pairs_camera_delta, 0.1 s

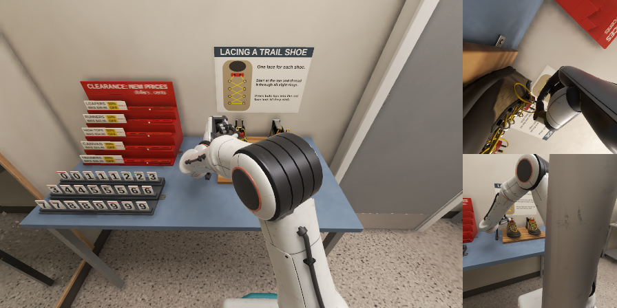R 25 -113 830, 85 -32 41, -52 -60 61, 0, tips 24 57 155, 27 74 157, 9 64 89, -15 60 80, -31 59 72. Base. Camera 587, 0 -78 -63

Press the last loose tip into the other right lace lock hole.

position x=+0 y=-1 z=-1 rotation rx=-0.3 ry=+0.1 rz=-0.1 thumb thumb_x=+4 thumb_y=+20 thumb_z=-11 index index_x=+4 index_y=-18 index_z=-12 middle middle_x=+0 middle_y=+0 middle_z=+0 ring ring_x=+0 ring_y=+0 ring_z=+0 little little_x=+1 little_y=+0 little_z=+0
